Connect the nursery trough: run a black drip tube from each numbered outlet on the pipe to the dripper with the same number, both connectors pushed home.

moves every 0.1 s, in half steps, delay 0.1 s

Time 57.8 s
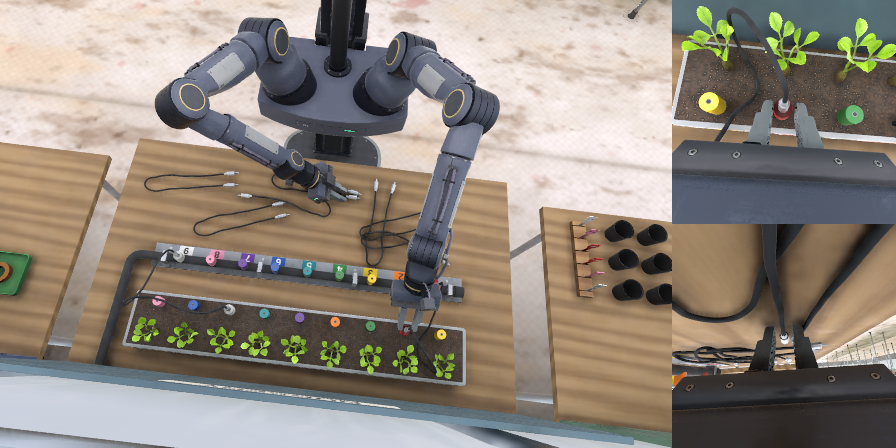C569 R519787381571571493510500600019e422690392 L554756277493577437401500510024e577674381

R526500499
R524500501
R516500502
R510500501
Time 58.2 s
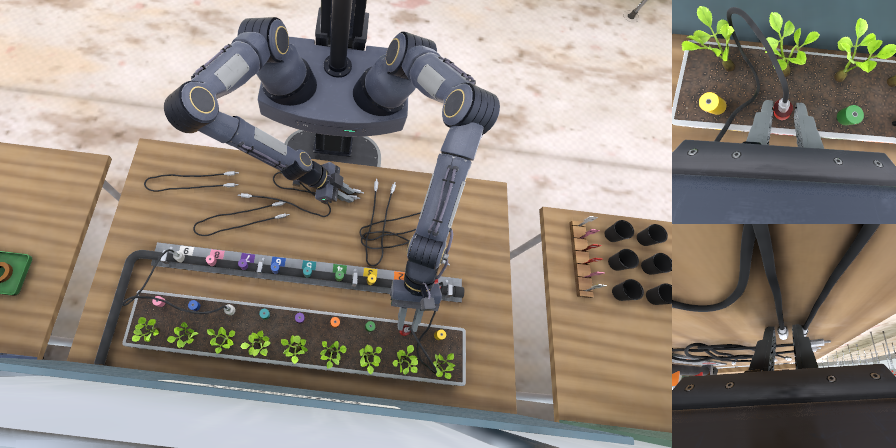C569 R525787380571570493510500600019e428690390 L554756277493577437401500510024e577674381

hold
hold
R500500502500500500481
hold
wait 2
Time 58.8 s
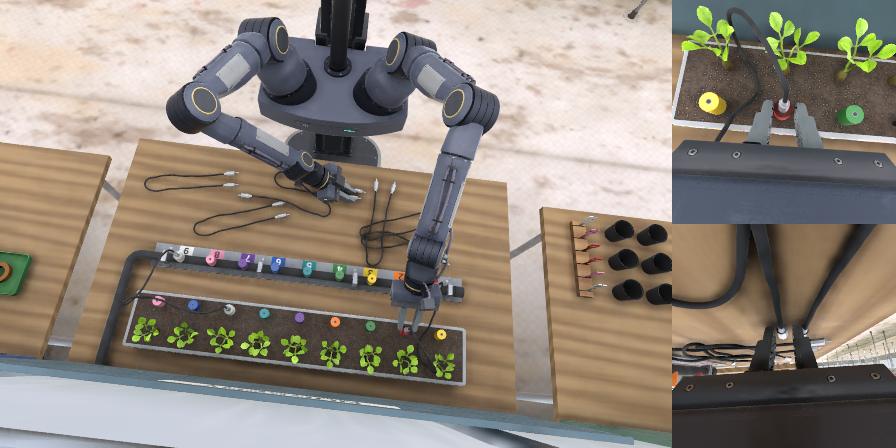C569 R525787380571570493510500600019e429690389 L554757277493577437401500510024e577674381

hold
hold
hold
hold
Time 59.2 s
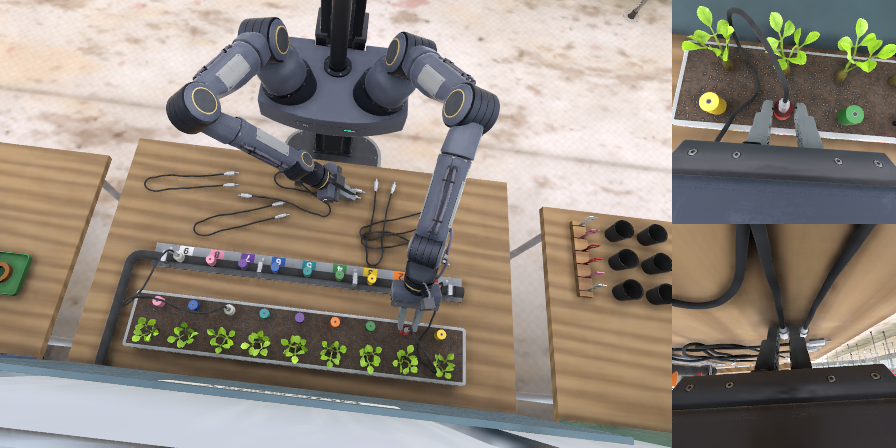C569 R525787380571570493510500600011e429690389 L554756277493577437401500510024e577674381

hold
R500496502
R500472502498500502500
R498440502496498502500 L501494506
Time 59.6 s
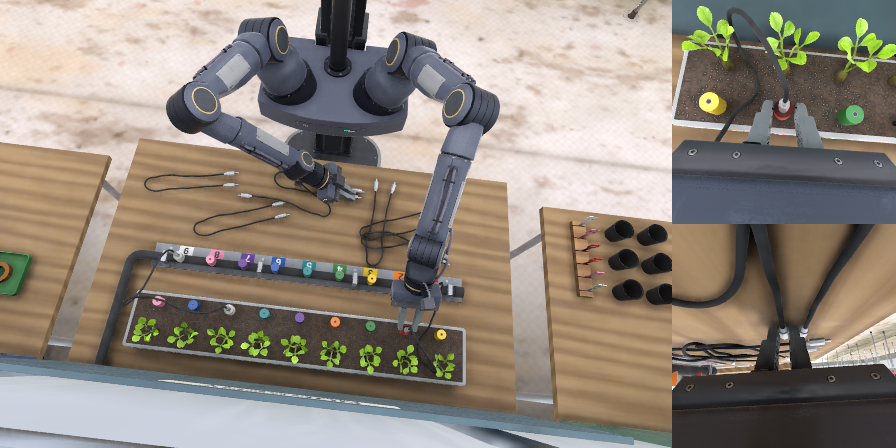C569 R525786380570571493510500599011e429690389 L554757277493577437401500510024e577674381

R490408503489492507500 L503480522
R484388504479486513500 L503462542
R477378507472480517500e513370591 L504446566
R471380508470476520500 L504440584
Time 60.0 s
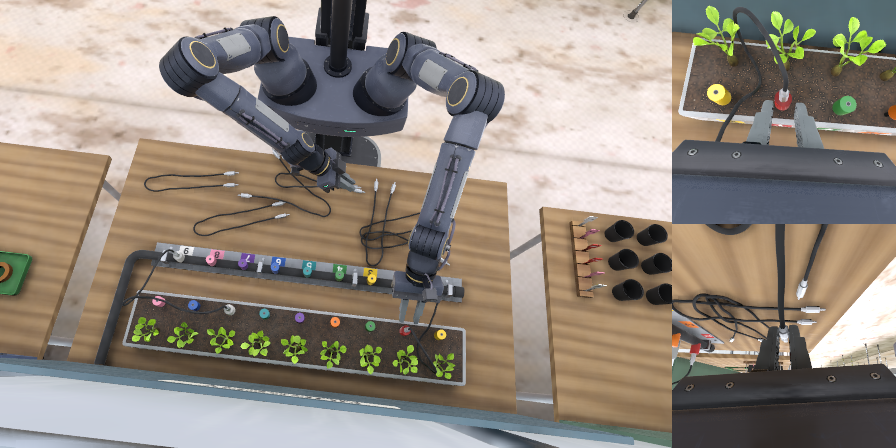C569 R523765380566574490502512599011e432669399 L555751283493577437401500510024e578669385

R463384508469472524500 L499444597502506500500
R457386507465468528500 L496454603504516500500
R451386508464464533500 L488464606504528502500
R447390508466462534500 L480474605506536501503
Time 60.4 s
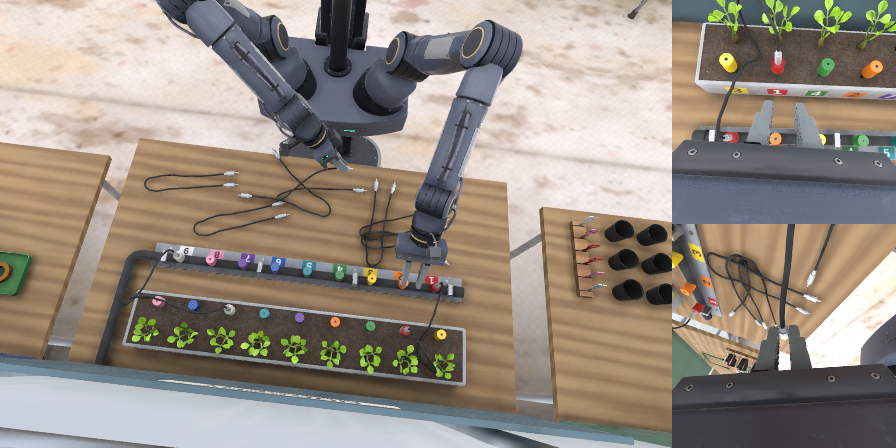C569 R515740382554582483477534591011e432646424 L554740304489578438402500518024e582653400

R443392509466460536500 L468482606506544501500
R441398509468458536500 L458488606504550503507
R443404509472458538500 L452494600503552506500e574516544
R440402507472456540500 L445498599501554506506
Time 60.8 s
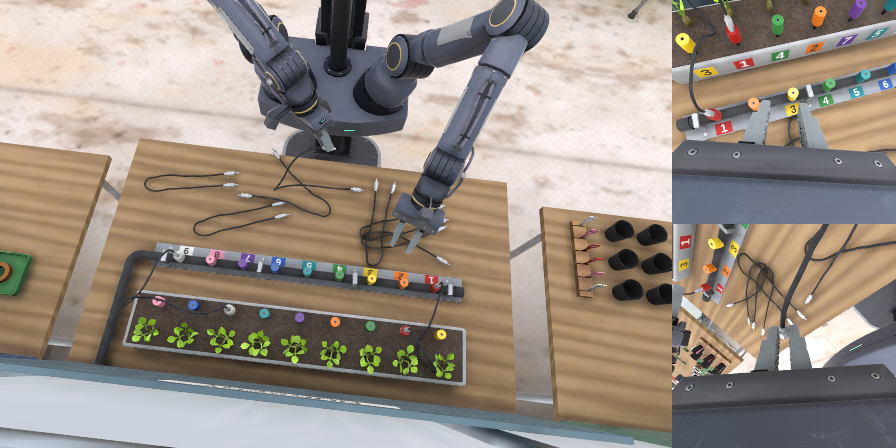C569 R502718384537589475442543569011e430638449 L547737326469579448413498549031e596649414

R440402507477456541500 L439502594499554508500
R441402509479456543500 L430502589495554511505
R443400509483454542500 L426504585493552513500
R443394509485454544500 L423504584491552513500
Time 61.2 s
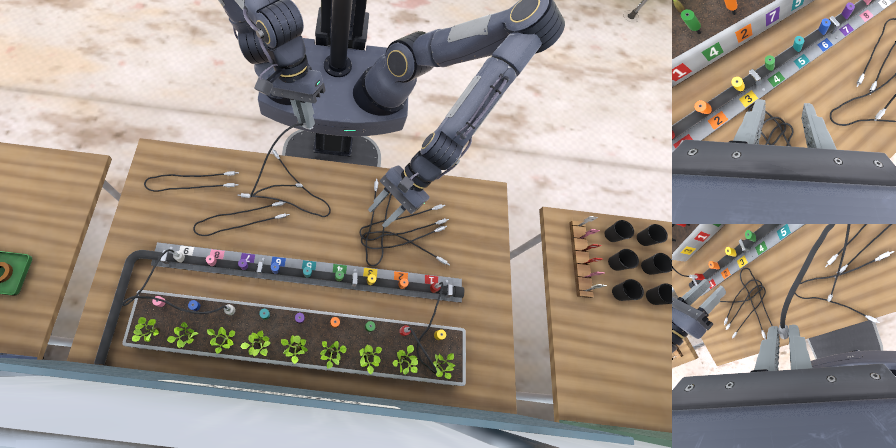C569 R490696386518593468412530538011e431636465 L534737346446576463438495579042e608654420

R448390506487458542500 L421502578490550513500
R456388505490462537500 L418502574490546515500
R466396504495474527500 L425502565490540515500
R478410503498484516500 L436500554490534513503
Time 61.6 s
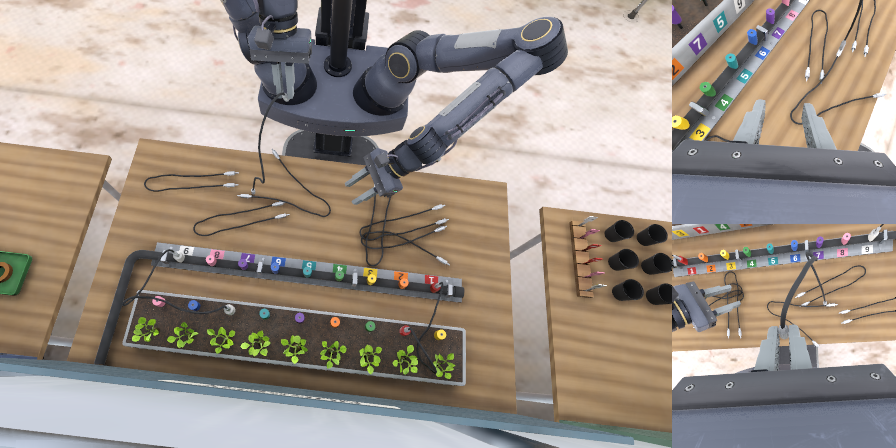C569 R479673387502593463400505508011e431636469 L517738362429567480470497595042e616665415

R490436499499492508500 L452500538493524509500
R496458498 L469498526497512506500
R498476500 L484498514
hold
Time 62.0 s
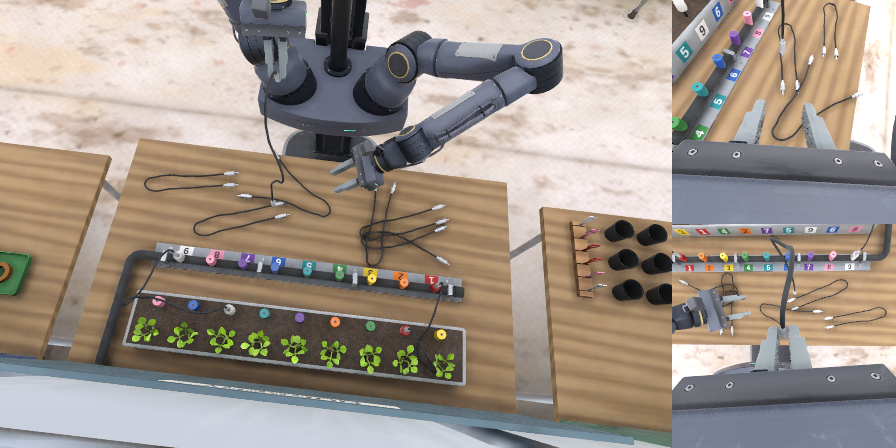C569 R477660387499593463400500503011e431636464 L508738369422562488485500599045e618672409

L500500502500502500500
R500500502 L500500502
hold
hold
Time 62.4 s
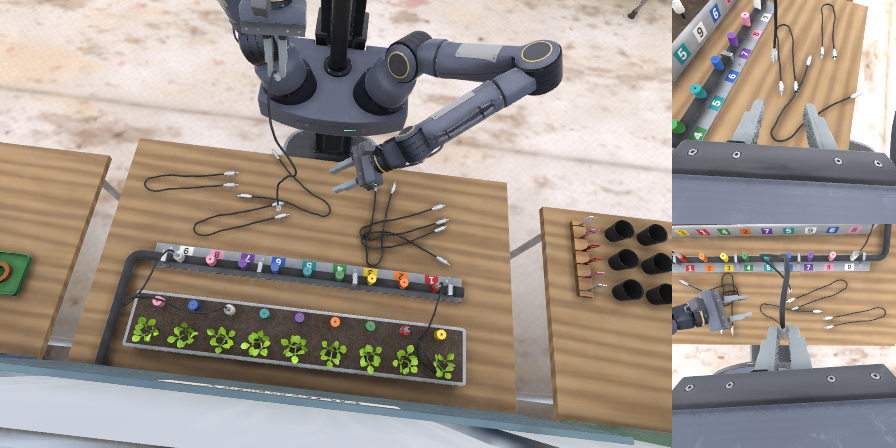C569 R477660387499593463400500503011e431636464 L507739369422562489485500599045e618673408

hold
hold
hold
hold
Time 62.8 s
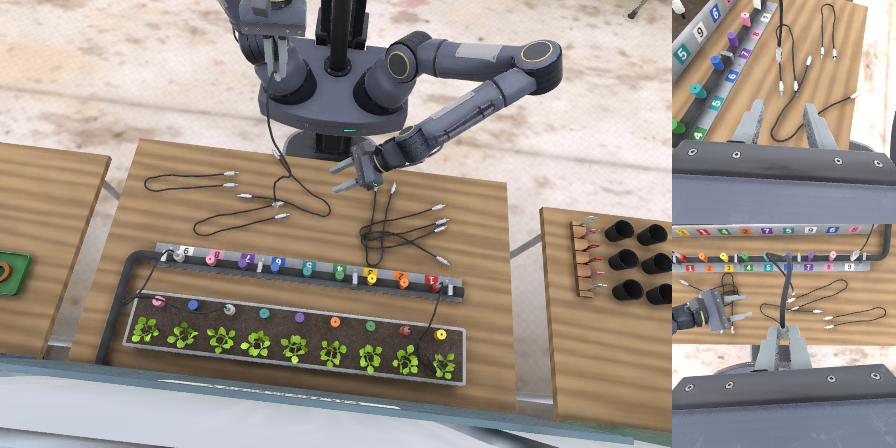C569 R477660387499593463400500503011e431636464 L507739369422562488485500599045e618673408

hold
hold
hold
hold
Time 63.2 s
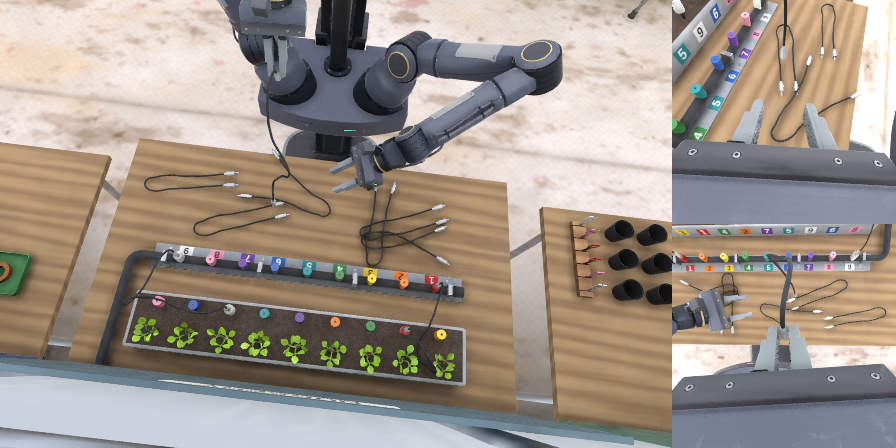C569 R477660387499593463400500503011e431636464 L507739369422562488485500599045e618673408

hold
hold
hold
hold
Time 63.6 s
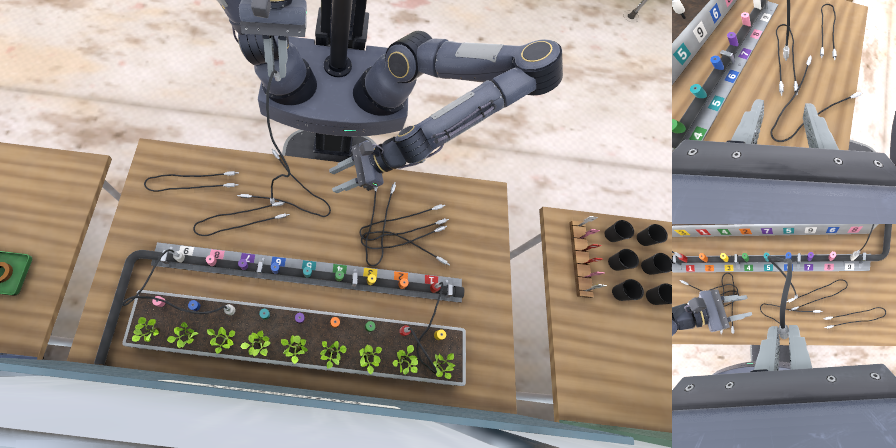C569 R477660387499593463400500503011e431636464 L507739369422562488485500599045e618673408

hold
hold
hold
hold
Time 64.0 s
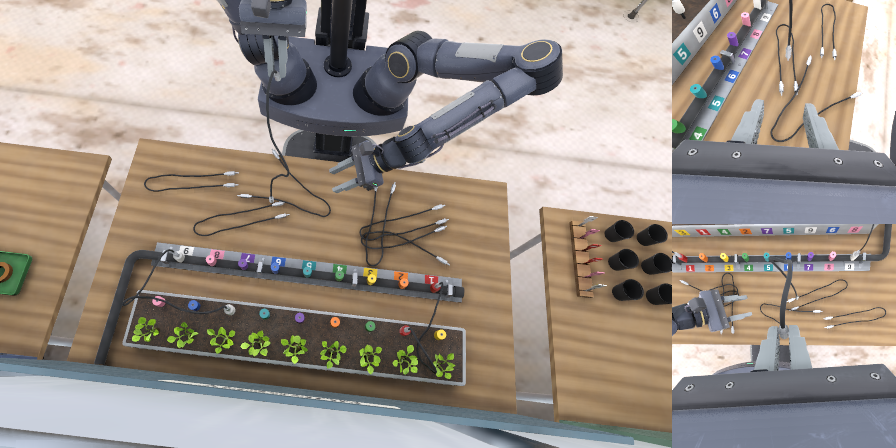C569 R477660387499593463400500503011e431636464 L507739369422562488485500599045e618673408

hold
hold
hold
hold
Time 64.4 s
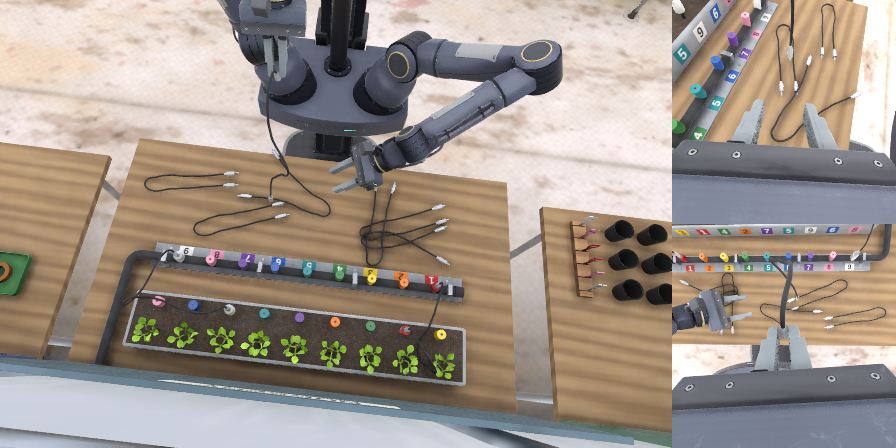C569 R477660387499593463400500503011e431636464 L507739369422562488485500599045e618673408

hold
hold
hold
hold
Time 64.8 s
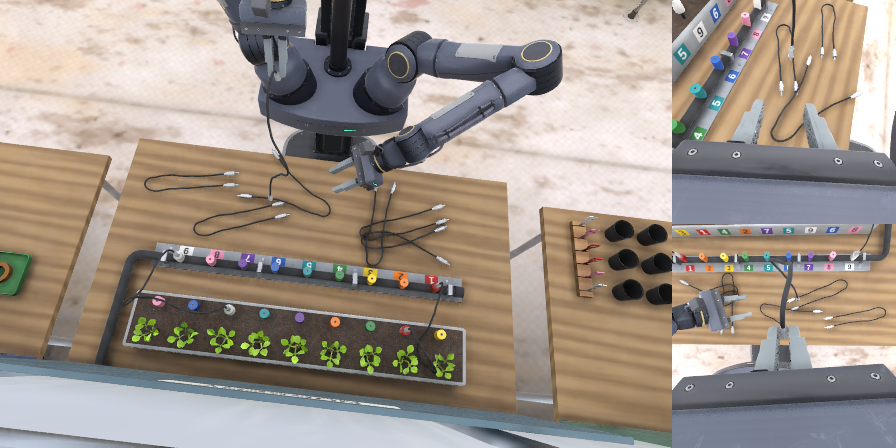C569 R477660387499593463400500503011e431636464 L507739369422562488485500599045e618673408

hold
hold
hold
hold
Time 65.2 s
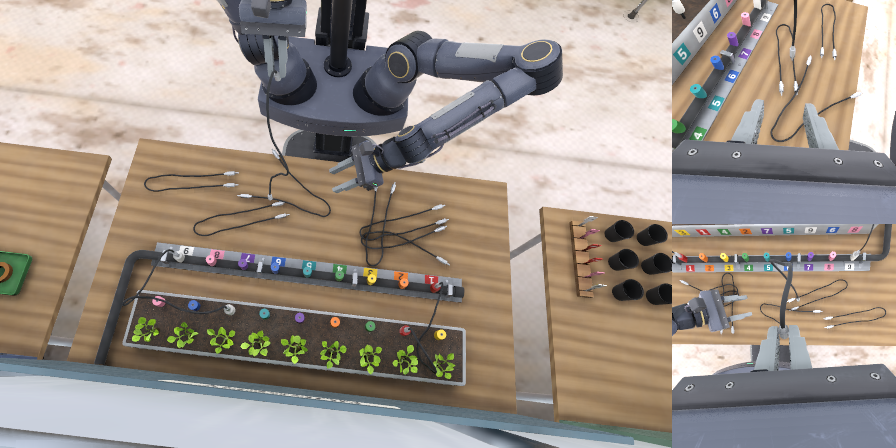C569 R477660387499593463400500503011e431636464 L507739369422562488485500599045e618673408

hold
hold
hold
hold
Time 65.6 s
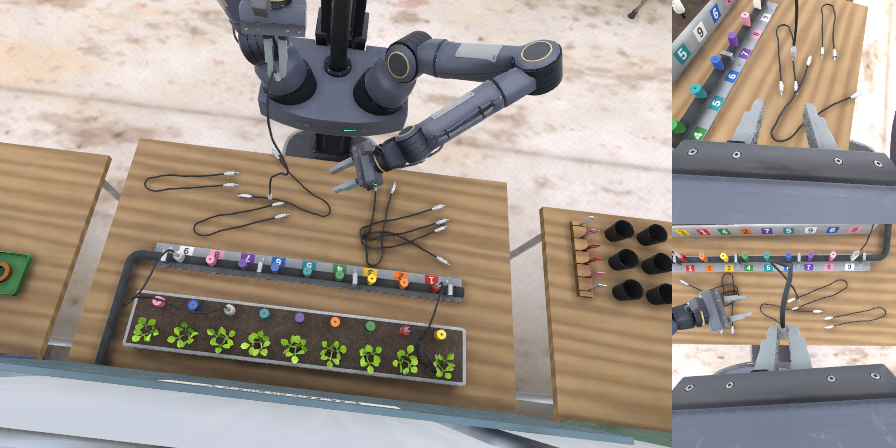C569 R477660387499593463400500503011e431636464 L507739369422562488485500599045e618673408

hold
hold
hold
hold
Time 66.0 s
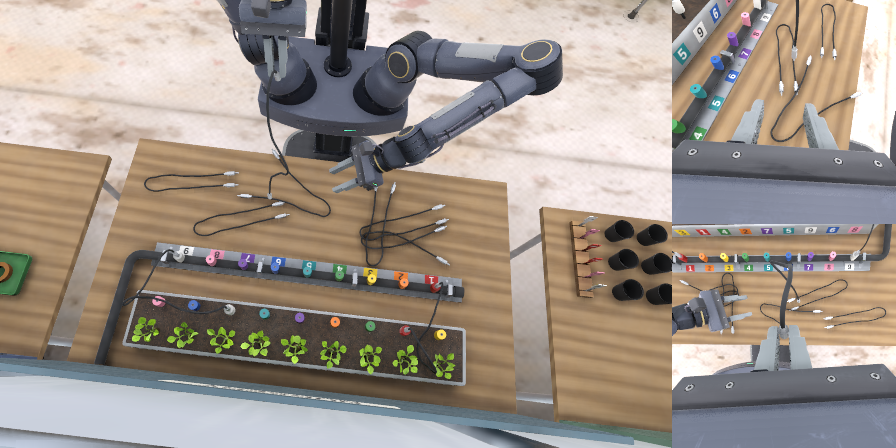C569 R477660387499593463400500503011e431636464 L507739369422562488485500599045e618673408

hold
hold
L478512505500498500500
L457528507498496502500
L432542508498494504500
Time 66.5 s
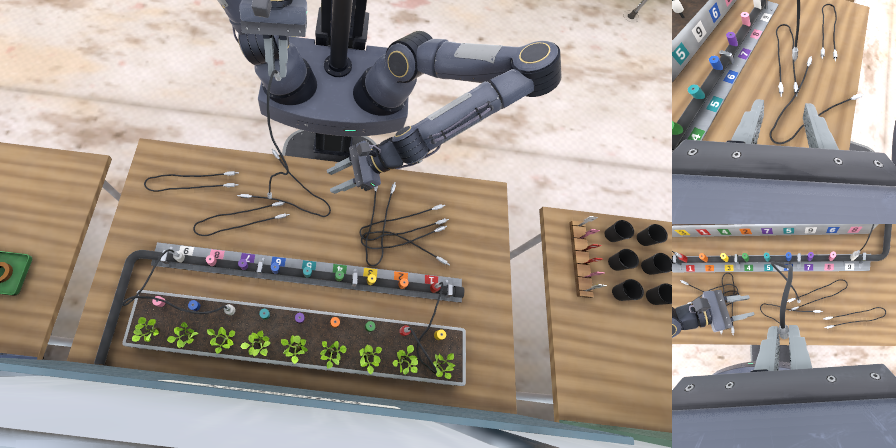C569 R478660387499593462400500503011e431636464 L504741370422562488484500599045e616672407

L416550508498492504500
L408550507498490504500
L406548505497486506500
L405546499497486508500
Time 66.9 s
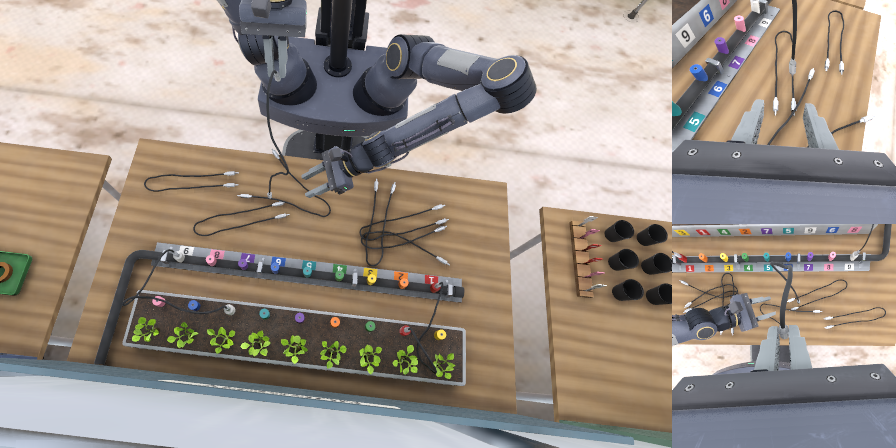C569 R477660387499593463400500503011e431636464 L487751370421558482478500598045e597669393

L405540495499488506500
L416530492498490504500
L430520490498494502477
L451512492
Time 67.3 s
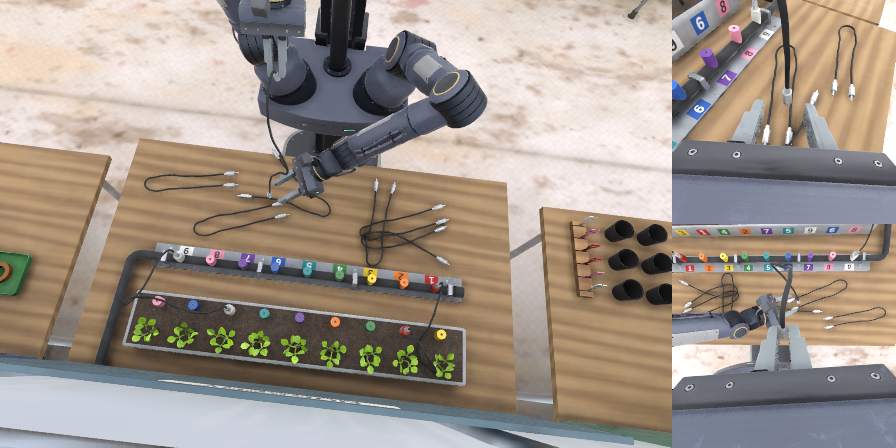C569 R477660387499593463400500503011e431636464 L467759369420554475471500596045e569669383

L471504493
L488500497
hold
hold
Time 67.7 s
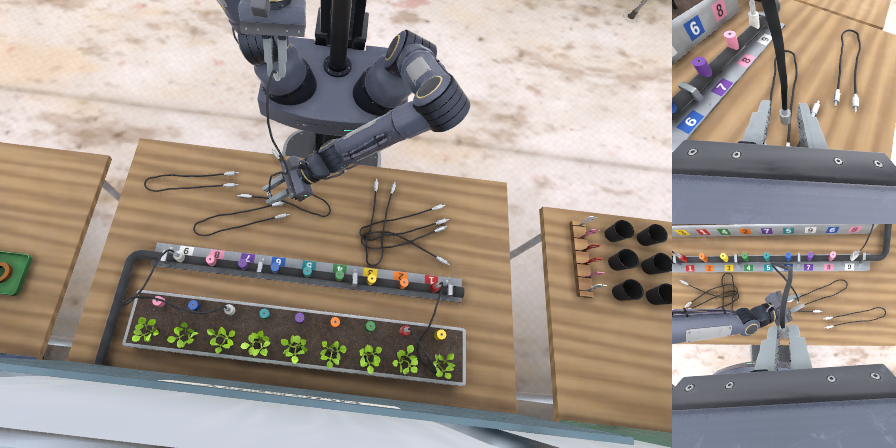C569 R477660387499593463400500503011e431636464 L462761368420555475470500595023e561670381

L502498502500500500478
hold
hold
hold
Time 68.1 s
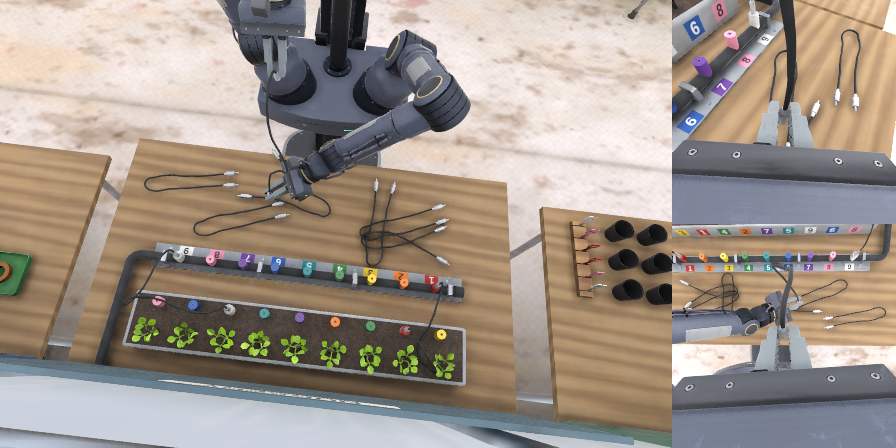C569 R477660387499593463400500503011e431636464 L462761368420555475470500595011e561670381

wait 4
L502500500
hold
hold
L500498502
hold
R500502498 L500498498
R498516480496500500500 L491496473500494500500
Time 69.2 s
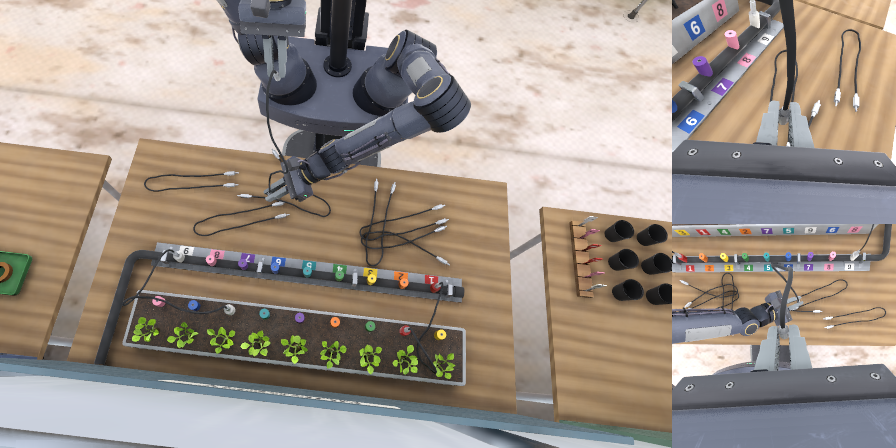C569 R477660387499593463400500503011e431636464 L462761367420555475470500595011e561671381

R495536456492500501500 L477494442502488498500
R492558430484500502500 L465490411503480494500
R488570413476500501500 L458486388503472494500
R487576405474500499500 L453486379503466494500
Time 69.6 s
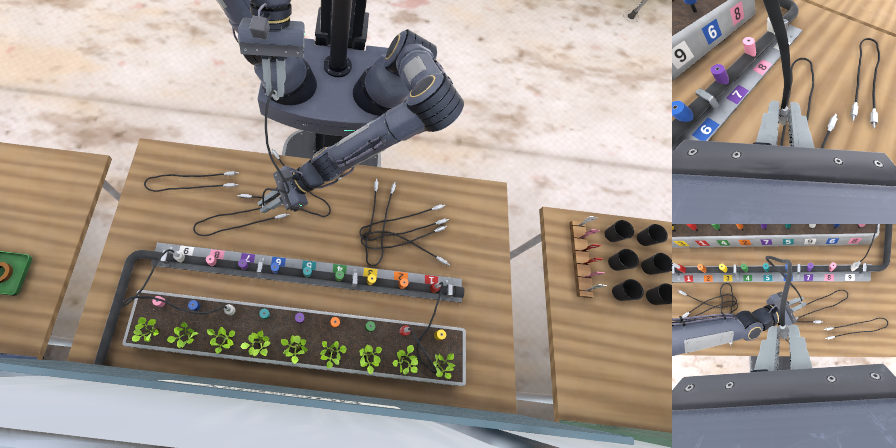C569 R476668378498590457400499503011e431636462 L457760355424556469462500593011e555670382

R487576407474498499500 L456490380503464494500
R488570415476498501500 L459500392501466494500
R492554432482500500500e491508457 L470514415500472496500
R496540450 L481524446500482498500
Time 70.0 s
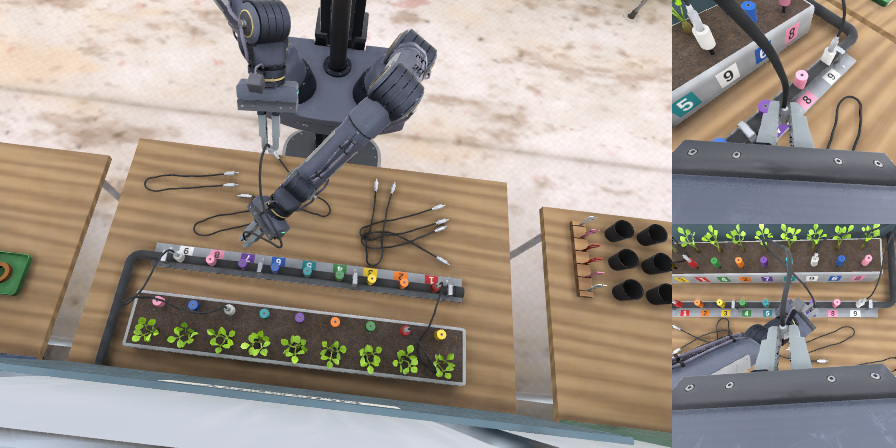C569 R473684358498581442400500503011e430637457 L448759330436561454441499581011e534669387

R498526468496500500500 L493528473500490498500
R500510484 L501520490
R502502498
hold
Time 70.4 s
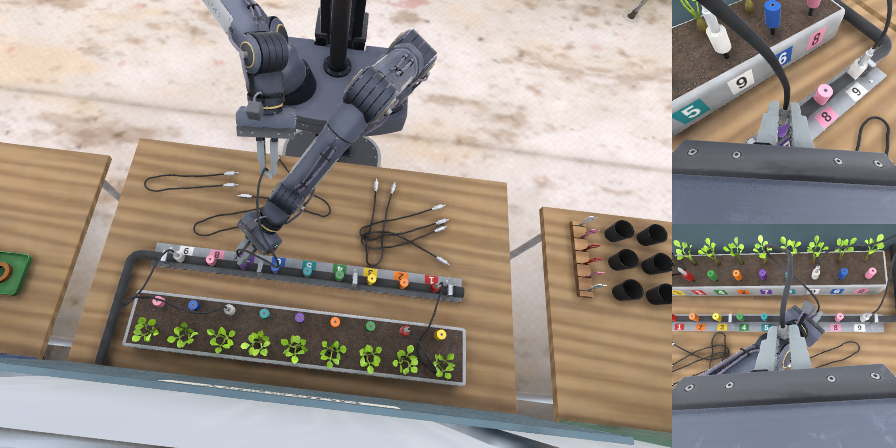C569 R472691349498579438400500503011e429638450 L445764322441562448434500575011e525674388

hold
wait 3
R504496503
hold
R502498502
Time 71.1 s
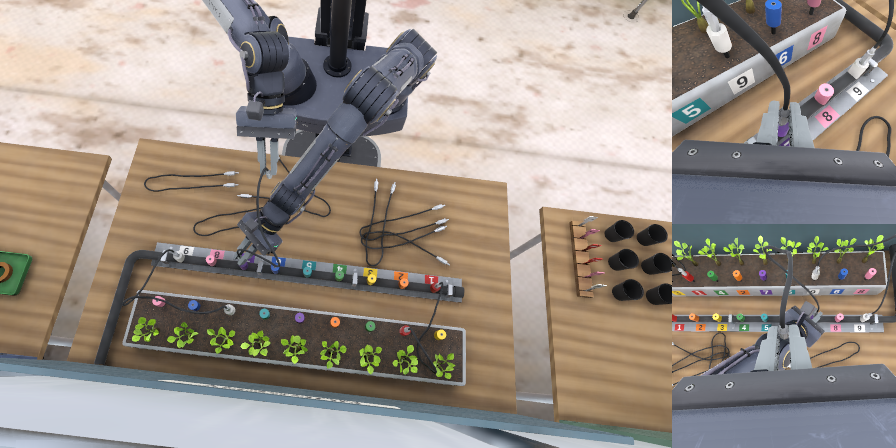C569 R472690350498579438400500503011e429638450 L445764322441562448434500575011e525674388

L500498502
hold
L500502502
L500512498
L500516498
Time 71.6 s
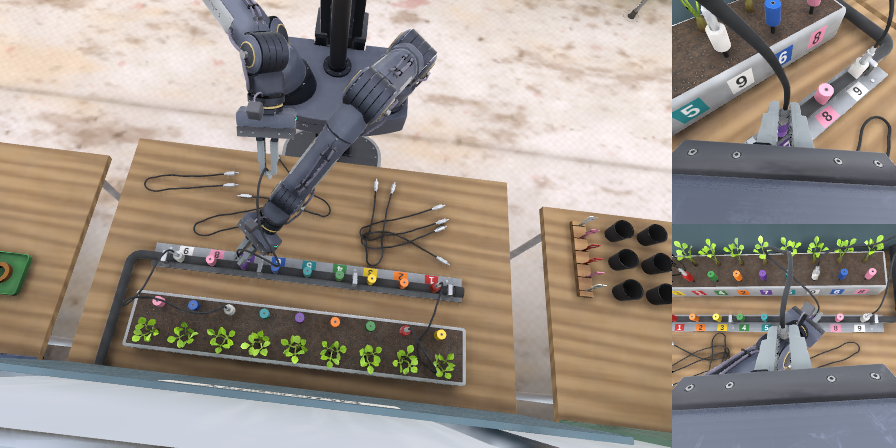C569 R472690349498579438400500503011e429638450 L445765322441562448434500575011e524674388

L500516500
L500516502
L502518504
L505518507502500500500
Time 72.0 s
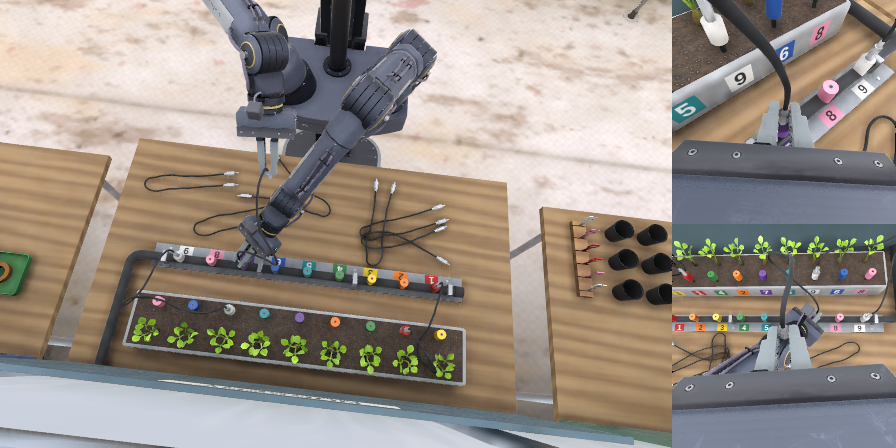C569 R472690349498579438400500503011e429638450 L444768321441561447434500575011e524678387

hold
hold
hold
R502498502
L505520509
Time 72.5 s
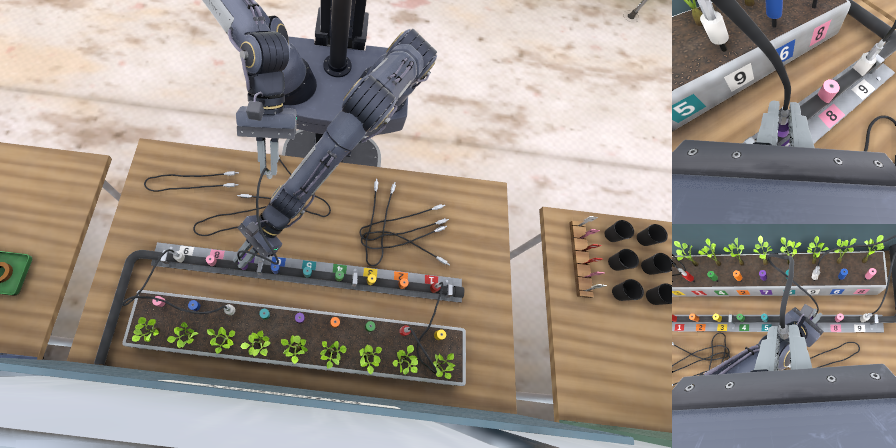C569 R472690349498579438400500503011e429638450 L444768321441561447434500575011e524678386

L505530511505502495500
L508544513509502493500
L510556517
L510562519511502493500
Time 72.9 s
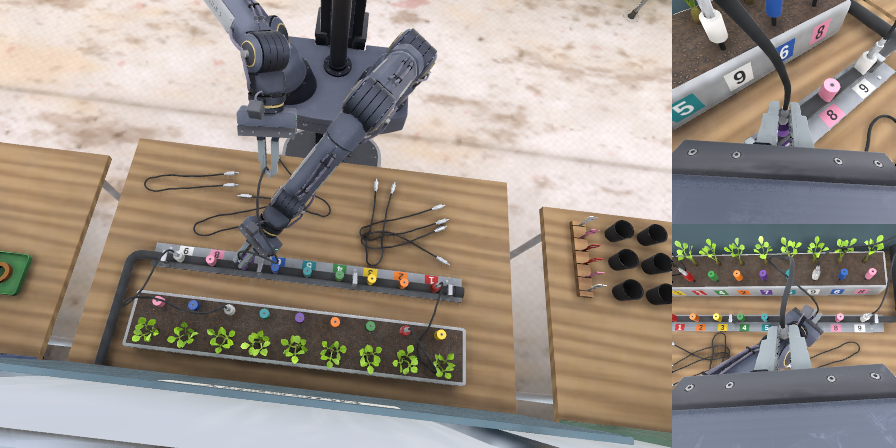C569 R472690350498579438400500503011e429638450 L444769321440560447434500575011e524679385

hold
L508542515511502491500
L505522509507500493500
L503512508505500495500
